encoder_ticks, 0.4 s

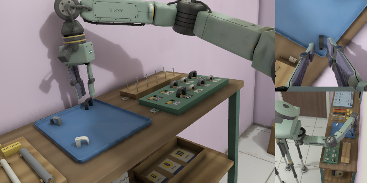R joints 20 107 -83 80 -74 100 -59, 751 213 60, 0 0 -100, 85 53 0, 28. Torso joints 558. Base. Camera 150 525 268, 71 -62 -33, -68 -72 -13
2277,3264,1108,2963,1204,3184,1372,28,558,0,0,2048

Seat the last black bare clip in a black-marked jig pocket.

2283,3249,1097,2983,1192,3165,1380,28,558,0,0,2048
